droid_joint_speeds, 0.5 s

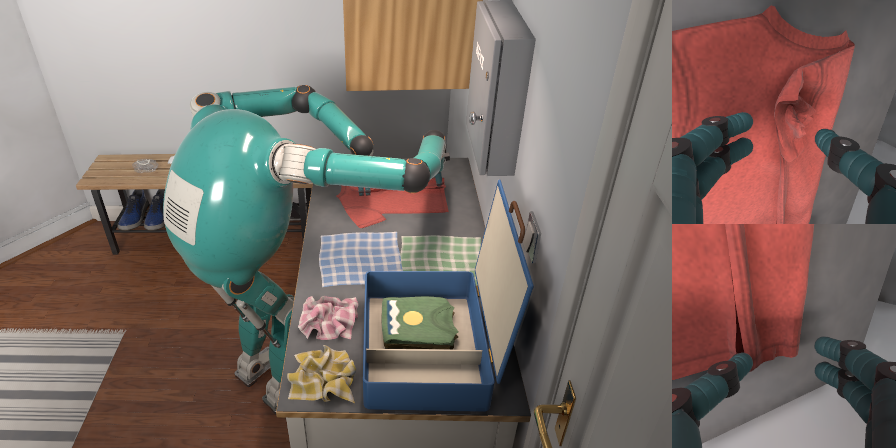R joints 77 80 -60 94 85 -49 -12, 622 -315 60, 47 25 -85, 56 66 50, 50, tips 0 -34 145, 12 33 147, -12 33 147. L joints 122 -4 -87 72 -100 99 147, 403 -166 64, 36 32 -88, 60 64 47, 50, tips 0 34 146, 12 -33 147, -12 -33 147. Torso joints 419. Base. Camera -849 -1404 1187, 54 60 -59, 72 -69 -4

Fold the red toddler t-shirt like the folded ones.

[0.20, 0.01, -0.03, 0.01, 0.03, -0.46, 0.07, 0.60, 0.000, 0.000, 0.000, 0.000, 0.000, 0.000, 0.000, 0.000, 0.000, -0.23, 0.44, 0.22, 0.21, 0.12, -0.29, -0.28, 0.61, 0.000, 0.000, 0.000, 0.000, 0.000, 0.000, 0.000, 0.000, 0.000, 0.000, 0.000, 0.000, 0.000]
